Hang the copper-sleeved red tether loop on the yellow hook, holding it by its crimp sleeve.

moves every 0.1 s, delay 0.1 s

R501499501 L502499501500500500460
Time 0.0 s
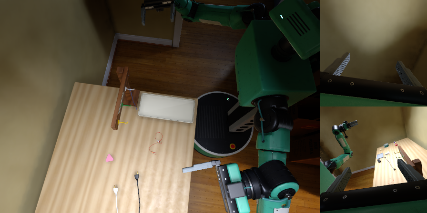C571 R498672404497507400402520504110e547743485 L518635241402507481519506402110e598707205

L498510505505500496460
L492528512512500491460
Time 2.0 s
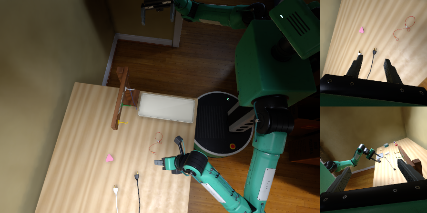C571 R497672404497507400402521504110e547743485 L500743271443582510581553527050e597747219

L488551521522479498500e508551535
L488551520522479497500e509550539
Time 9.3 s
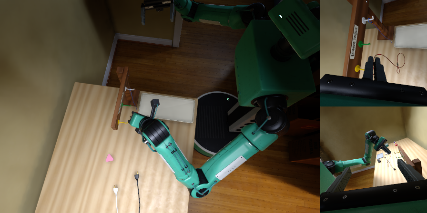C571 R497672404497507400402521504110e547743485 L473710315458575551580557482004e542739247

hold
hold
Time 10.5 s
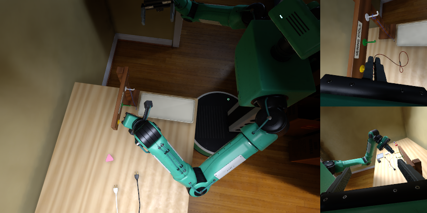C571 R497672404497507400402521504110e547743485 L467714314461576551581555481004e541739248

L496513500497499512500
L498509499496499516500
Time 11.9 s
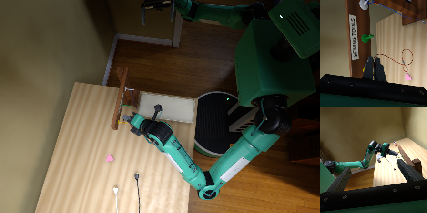C571 R497672404497507400402521504110e547743485 L461720315427554543546584472004e554751243

hold
L501499500500500500522
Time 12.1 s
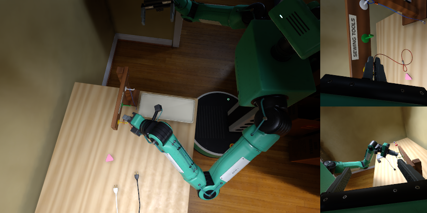C571 R497672404497507400402521504110e547743485 L461720315427554543546584472004e554751243

hold
hold
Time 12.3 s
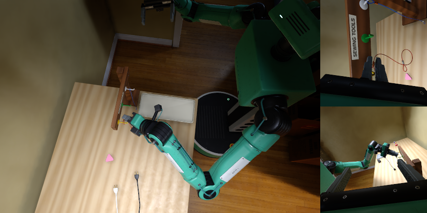C571 R497672404497507400402521504110e547743485 L461720315427554543546584472026e554751243

hold
hold
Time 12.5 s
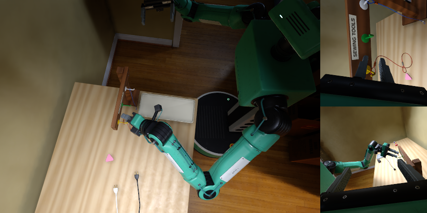C571 R497672404497507400402521504110e547743485 L461720315427554543546584472026e554751243

hold
hold
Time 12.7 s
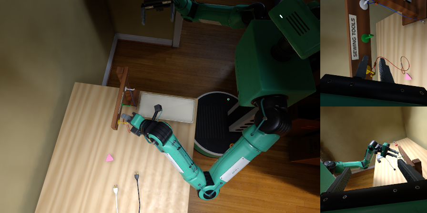C571 R497672404497507400402521504110e547743485 L461720315427554543546584472026e554751243

L504498499
L508495498
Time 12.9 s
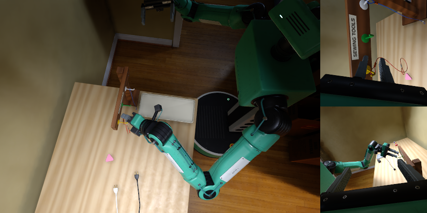C571 R497672404497507400402521504110e547743485 L462720314427554543546584472026e554751243

L514491495
L521487493
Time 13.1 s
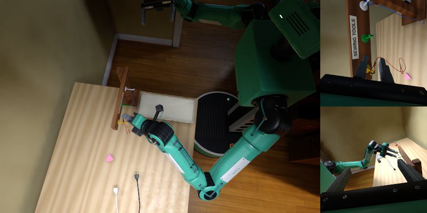C571 R497672404497507400402521504110e547743485 L464718313427554543546584472026e555750242

L529484490
L536481487
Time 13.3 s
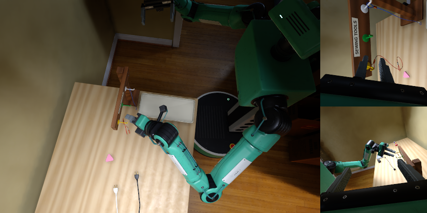C571 R497672404497507400402521504110e547743485 L470715312427554543546584472026e558749239

L539480486e515493483
L539482487
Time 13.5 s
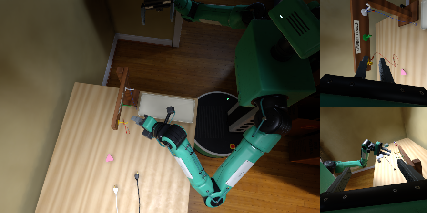C571 R498672404497507400402521504110e547743485 L478711309427554543546584472026e561747235

L531487490
L521491493
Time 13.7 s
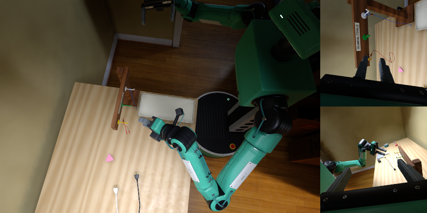C571 R498672404497507400402521504110e547743485 L485709306427554543545584472026e564745231

L511496496
L505498499
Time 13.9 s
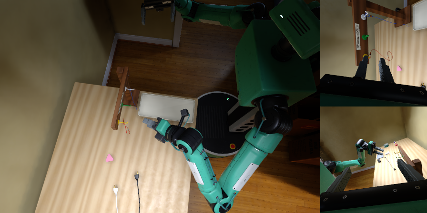C571 R498672404497507400402521504110e547743485 L487708305427554543546584472026e566745230

hold
hold
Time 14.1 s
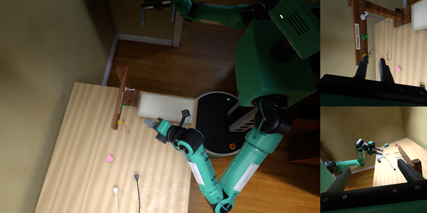C571 R497672404497507400402521504110e547743485 L487708305427554543546584472026e566745230

L501499500
hold
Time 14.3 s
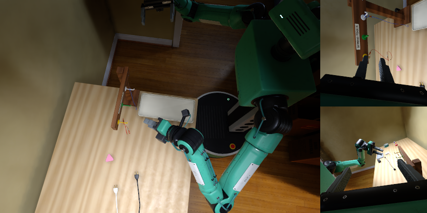C571 R497672404497507400402521504110e547743485 L487708306427554543546584472026e566745230

hold
hold
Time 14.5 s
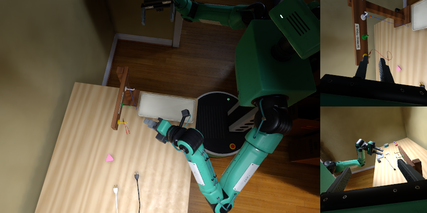C571 R497672404497507400402521504110e547743485 L487708305427554543546584472026e566745230

hold
hold
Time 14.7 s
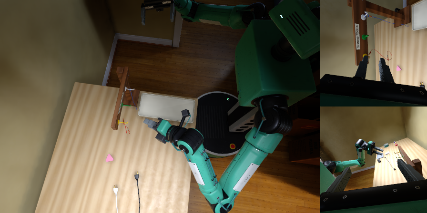C571 R497672404497507400402521504110e547743485 L487708305427554543546584472026e566745230

hold
hold
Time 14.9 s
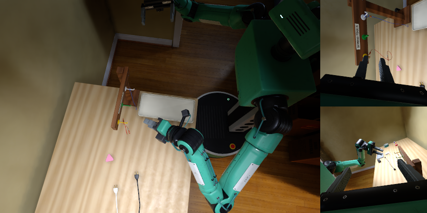C571 R497672404497507400402521504110e547743485 L487708305427554543546584472026e566745230

done
